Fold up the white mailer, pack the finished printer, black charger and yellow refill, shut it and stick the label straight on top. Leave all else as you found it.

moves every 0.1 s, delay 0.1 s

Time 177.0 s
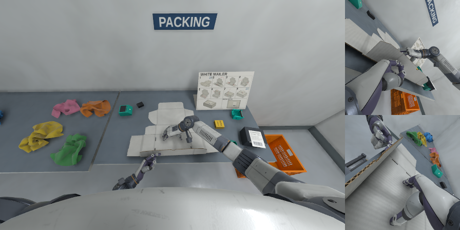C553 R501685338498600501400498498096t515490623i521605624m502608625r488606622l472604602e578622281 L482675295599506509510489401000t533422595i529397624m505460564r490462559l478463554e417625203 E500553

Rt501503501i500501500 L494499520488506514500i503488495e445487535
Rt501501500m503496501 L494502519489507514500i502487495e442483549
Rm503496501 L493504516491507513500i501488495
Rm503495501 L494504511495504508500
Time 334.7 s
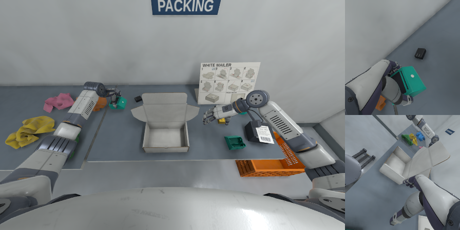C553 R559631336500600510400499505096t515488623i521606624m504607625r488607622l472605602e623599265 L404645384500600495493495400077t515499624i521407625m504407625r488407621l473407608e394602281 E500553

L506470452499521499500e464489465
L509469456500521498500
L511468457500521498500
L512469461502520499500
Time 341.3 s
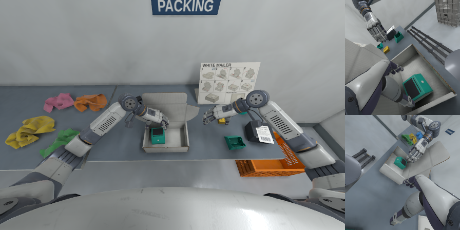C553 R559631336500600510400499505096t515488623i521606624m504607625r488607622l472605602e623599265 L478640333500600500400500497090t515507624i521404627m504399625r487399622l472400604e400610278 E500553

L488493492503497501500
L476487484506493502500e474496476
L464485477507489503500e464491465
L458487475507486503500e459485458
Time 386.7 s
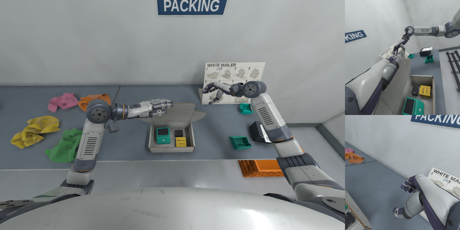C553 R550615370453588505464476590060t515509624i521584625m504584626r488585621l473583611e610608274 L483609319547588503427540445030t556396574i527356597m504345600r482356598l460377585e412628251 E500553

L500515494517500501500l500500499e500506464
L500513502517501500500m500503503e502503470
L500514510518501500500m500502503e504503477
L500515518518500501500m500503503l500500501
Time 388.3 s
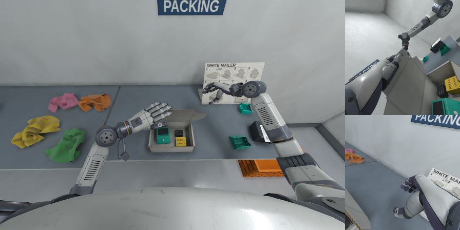C553 R550615370453588505464476590060t515509624i521584625m504584626r488585621l473583611e610608275 L483618328546570555426564481030t556396574i527356597m504346601r481353595l461377585e414630231 E500553

Lr501505506
Lr501505505
Lr501504504l499500500
Lm500506507r501502501
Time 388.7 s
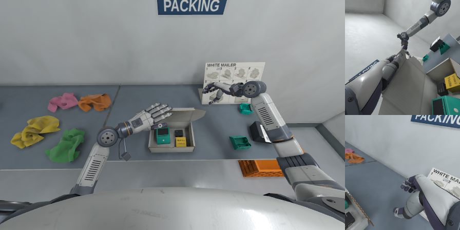C553 R550615370453588505464476590060t515509624i521584625m504584626r488585621l473583611e610608274 L483619328546570554426564480029t556396574i527356597m504347602r482358601l461377585e414630230 E500553

Lr500500499
L500511503499499500500r500499498
L500522503500499500500r500497497e506501491
L500532504502499501500m501507507e506501489
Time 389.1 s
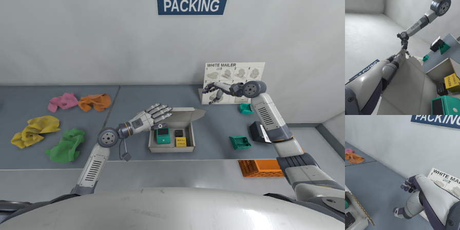C553 R550615370453588505464476590060t515509624i521584625m504584626r488585621l473583611e610608274 L483622328546570555426565480030t556396574i527356597m504346602r482358599l460377585e415630228 E500553

L500536505504500501500e505501489
L500536507506500501500r500499499e506501492
L500534510507500501500i500499499e509502495
L499530513508499501500i499500500m500504504
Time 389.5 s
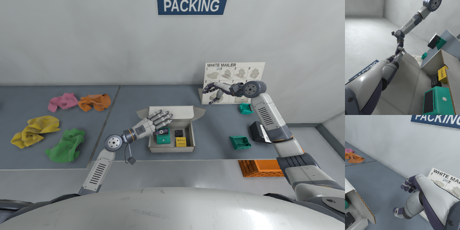C553 R550615370453588505464476590060t515509624i521584625m504584626r488585621l473583611e610608274 L483635331546564561426566486029t556396574i527356597m504347603r482356598l460377585e417631224 E500553

L500526515509499501500
L500519513507499501500i500501500
L500511508503500501500m501503504l501502502
L497500499496500501500r500501501
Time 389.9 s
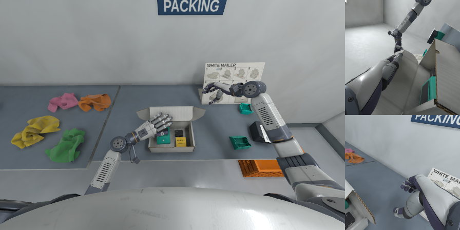C553 R550615370453588505464476590060t515509624i521584625m504584626r488585621l473583611e610608274 L483642335545558568426567493028t556396574i527357597m504349605r482355596l459376583e422633224 E500553

L493486490489499500500m501501502l501502503
L485475486485500500500m501503503
L476468488484503501500l501502503
L468466495485507502500l500501501
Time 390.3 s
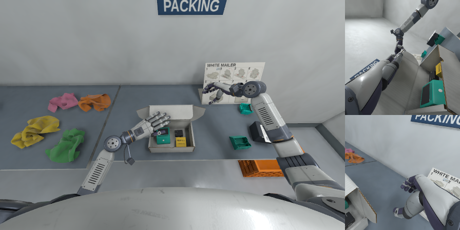C553 R550615370453588505464476590060t515509624i521584625m504584626r488585621l473583611e610608274 L475631329546570554425563481028t556396574i527357596m505350607r482355597l461378586e410628225 E500553

L461467502486510502500m499502501l500500499
R496502499 L457474507486511501500m499501500
R489505496 L453482509487511502500m499497496
R483507493 L452491512487510503500i500500501m500495495
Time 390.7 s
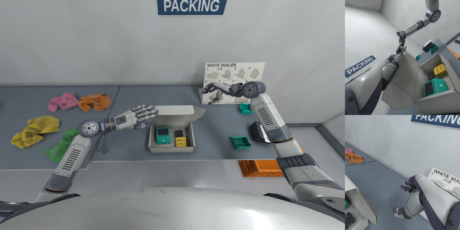C553 R547617368453588505464476590060t515509624i521584625m504584626r488585621l473583611e609609274 L457622330551580532420558482028t556396574i527357596m504350605r482355597l460378585e394619236 E500553

R481507492 L452499517487510503500
R482507493 L455506519488509503500
R482507494 L461512520489507504500
R486506495 L474512514493504503500
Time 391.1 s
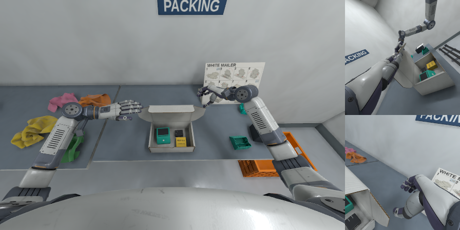C553 R540619366453588505464476590060t515509624i521584625m504584626r488585621l473583611e607612273 L441625336550585514416552482030t556396574i527357597m504347602r482355597l460378585e387611250 E500553

L488506507497502502500
hold
hold
hold
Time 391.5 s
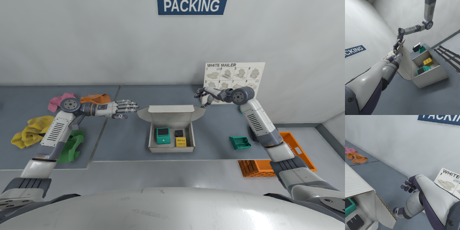C553 R539620365453588505464476590060t515509624i521584625m504584626r488585621l473583611e606612273 L438626338549587510415550483030t556396574i527357597m504347602r482355597l460378585e386610253 E500553

R500500500
hold
hold
L500501499
hold
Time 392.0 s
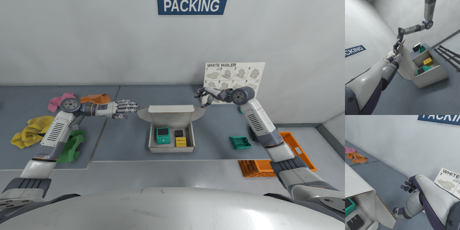C553 R539620365453588505464476590060t515509624i521584625m504584626r488585621l473583611e606612273 L438626338549587510415550483030t556396574i527357597m504347602r482355597l460378585e386610253 E500553

hold
hold
Lt500500501i500501501m500501501
Lt500505507i501509509m500521516r500509509l500501502
Lt496512514i502515514m500578521r503554524l502522516
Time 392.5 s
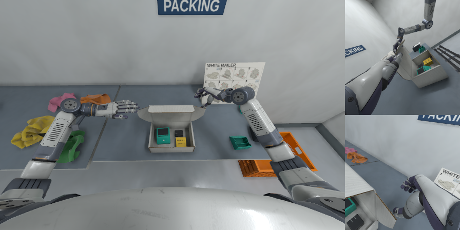C553 R539620365453588505464476590060t515509624i521584625m504584626r488585621l473583611e606612273 L438626337549587511415550483027t556397576i527359600m504351607r482357599l460378585e386610252 E500553

Lt488518517i502526520m501608484r507598501l511567513
Lt478520513i502521514m501586446r507593458l517583480
Lt482514507m501538442r501554442l513560454
Lt489508503i500509504r499512459
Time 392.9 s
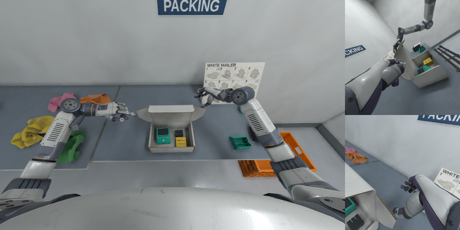C553 R539620365453588505464476590060t515509624i521584625m504584626r488585621l473583611e606612273 L438627337549587510415550482000t534419594i530385619m505460569r489463569l477464565e386610252 E500553

Lt497503500m500500491r501500484l503501483
Lt500502501i499504502r501499494l501499495
L496502508r501500498
L490505523t500501500r501500499
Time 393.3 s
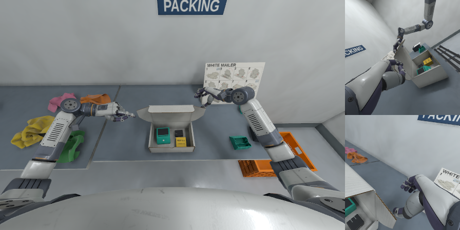C553 R539620365453588505464476590060t515509624i521584625m504584626r488585621l473583611e606612273 L437627339549587511415550483000t533421595i529390621m505460564r490462560l478463556e387610254 E500553

L489508535500501500500t500501500r500500499l501499499
L494511540499503500500t499500500
L505510534499506502500l500500499
L520505521500511503500
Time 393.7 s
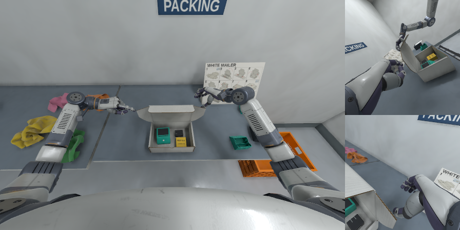C553 R539620365453588505464476590060t515509624i521584625m504584626r488585621l473583611e607612272 L436631354549587506414549488000t532422595i529390621m505460564r490462559l478462555e392609269 E500553

R501500495 L523501504501511503500
R502499487 L514499489
R501498478 L506499476500500501500
R499498470 L504500467500496499500
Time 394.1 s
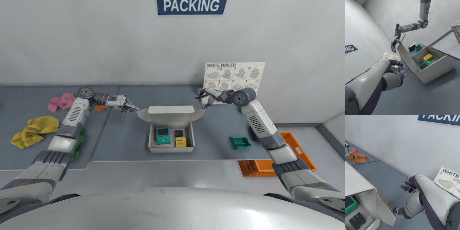C553 R539620360453588505464476590060t515509624i521584625m504584626r488585621l473583611e608612268 L441631350547588503412547494000t532422595i529390621m505460564r490462559l478463554e394609271 E500553

R495500466e508505475 L507502464500493498500
R491502466 L511504464500491497500
R484502471 L517503468500489496500
R477502477 L522503473501488496500
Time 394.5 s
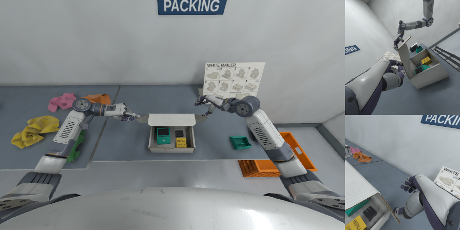C553 R536620347453588505464476590059t515510624i521584625m504584626r488585621l473583611e611614260 L446632336549586510415550483000t532422595i528390622m505460564r490462559l478463554e390614252 E500553

R474501483 L524503480501489496500i502500500
R476500490 L524502487501490496500
R484499496 L518501493501492498500
R492500499 L510501497
